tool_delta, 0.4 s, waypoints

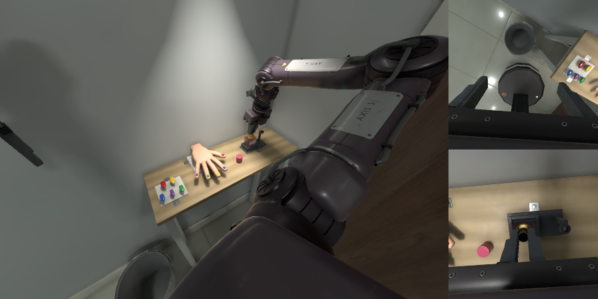R 129 403 585, -12 97 19, 85 0 53, 13. L -395 203 150, 0 100 0, 55 0 83, 110. Base. Head -57 41. Camera 1310, 0 67 75, 100 0 0

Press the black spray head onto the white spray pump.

R500500500499500500519 L500500500 B500500500 E501500
